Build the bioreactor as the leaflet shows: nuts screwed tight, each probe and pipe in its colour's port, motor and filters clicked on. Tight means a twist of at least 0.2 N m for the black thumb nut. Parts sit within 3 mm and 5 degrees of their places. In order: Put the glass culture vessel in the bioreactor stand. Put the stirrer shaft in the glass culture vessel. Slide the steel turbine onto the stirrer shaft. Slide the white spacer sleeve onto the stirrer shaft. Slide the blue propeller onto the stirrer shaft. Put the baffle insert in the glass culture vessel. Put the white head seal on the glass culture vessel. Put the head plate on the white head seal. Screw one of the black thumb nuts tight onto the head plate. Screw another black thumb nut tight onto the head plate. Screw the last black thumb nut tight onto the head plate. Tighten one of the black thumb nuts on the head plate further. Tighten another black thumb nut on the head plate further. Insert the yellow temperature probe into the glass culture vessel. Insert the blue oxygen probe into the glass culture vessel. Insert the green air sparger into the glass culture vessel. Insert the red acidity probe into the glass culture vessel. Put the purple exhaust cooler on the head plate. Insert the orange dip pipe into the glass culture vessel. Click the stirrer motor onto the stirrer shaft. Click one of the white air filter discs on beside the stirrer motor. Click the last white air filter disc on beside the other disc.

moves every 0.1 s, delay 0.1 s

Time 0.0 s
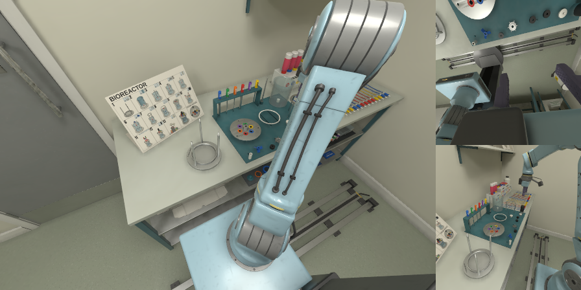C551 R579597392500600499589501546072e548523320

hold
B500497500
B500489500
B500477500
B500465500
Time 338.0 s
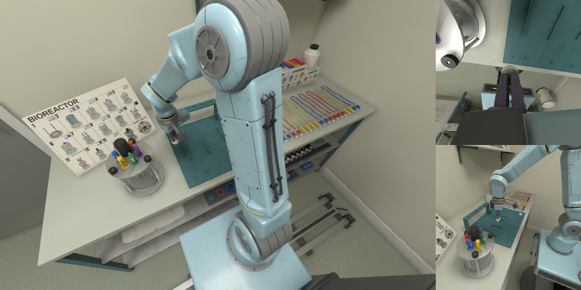C551 R458619356500600500564500577004e509521312

R455477475
R456478476500499500500
R456477476
R459478477
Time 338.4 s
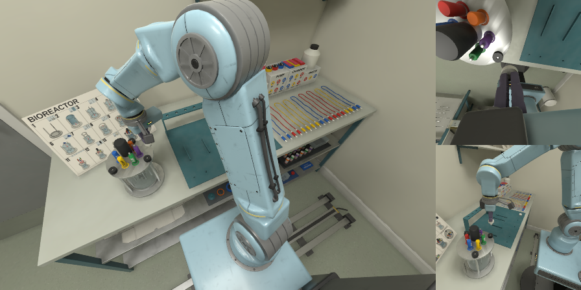C551 R438609345501600500563499577004e503521309

R467483481
R476488486
R488494494500499501500
R497498499
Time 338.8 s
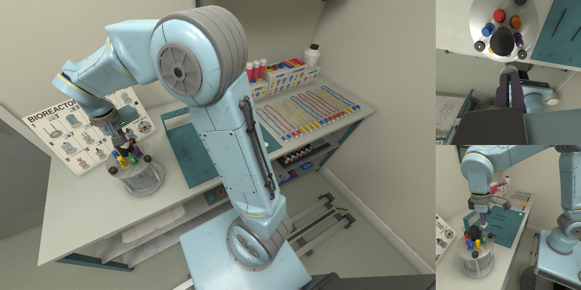C551 R426602337501600500563500577004e497523307

R500500500
hold
hold
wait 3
R500507501
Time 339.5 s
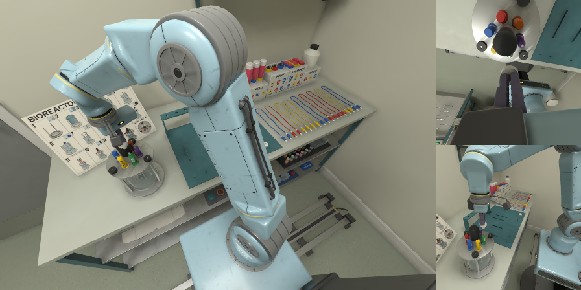C551 R425602337500600500563500578004e496523307

R500514502
R500516502
R499514501
R498512501
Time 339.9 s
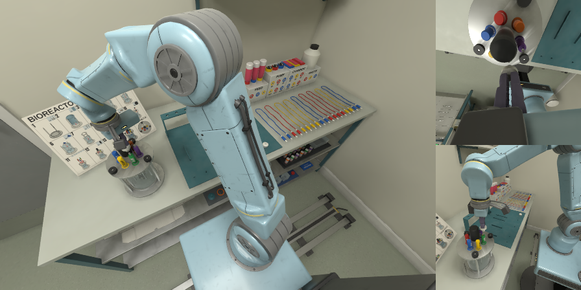C551 R425608338500600500563500578004e495524309

R498510502
R499508501
R500507500
R500505500
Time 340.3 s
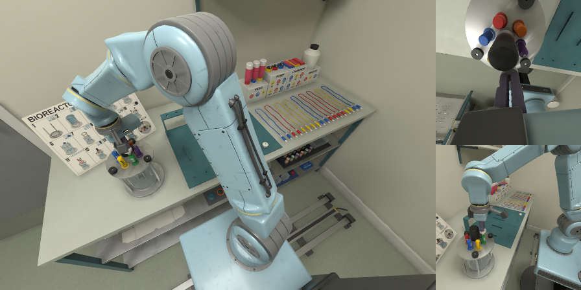C551 R425612338500600500563500578004e493525310

hold
hold
hold
R500503500
R500507500
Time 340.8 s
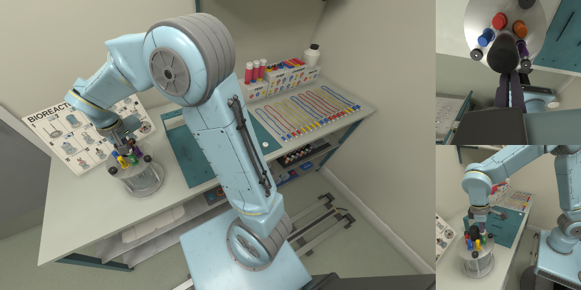C551 R425613338500600500563500578004e493525310

R500509500
R500511500
R500514500
R500517500499500499500
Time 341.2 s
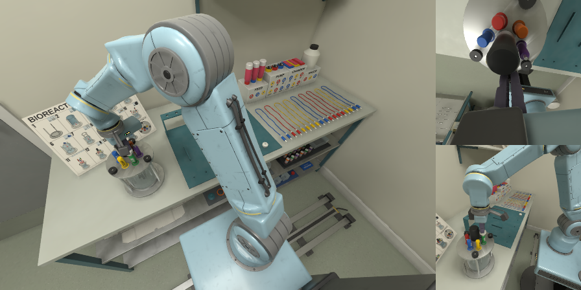C551 R424614338499600501563500578004e492525311

R500517501
R500516501
R500512500
R500507500
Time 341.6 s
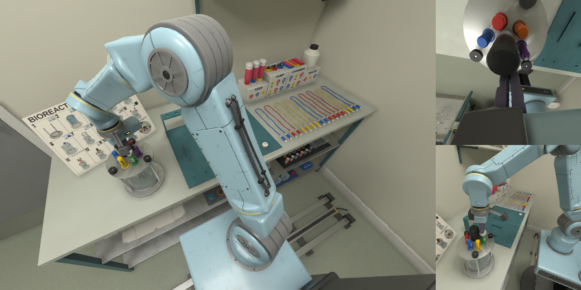C551 R424614338500600500563500578004e492526311

R500506500
hold
hold
R500503500
R500500500
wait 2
